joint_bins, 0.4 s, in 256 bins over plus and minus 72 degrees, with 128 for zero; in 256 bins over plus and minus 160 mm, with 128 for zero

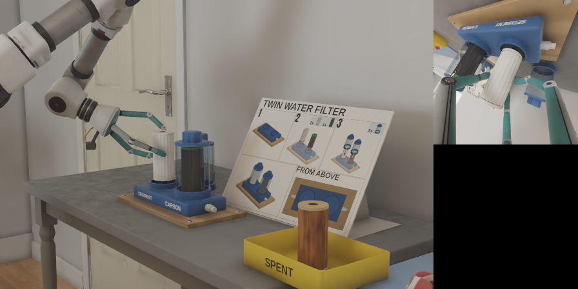R joints 136 15 -133 132 -114 96 -115, 523 -225 139, 67 -57 -47, 67 74 6, 48, tips 0 -46 198, 18 14 196, -18 14 197. Torso joints 249. Camera -491 -1642 444, 64 75 -17, 76 -65 -1

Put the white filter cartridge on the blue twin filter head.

124 126 127 127 126 129 131 47 128 129 128 129 128 129 128 129 129 128
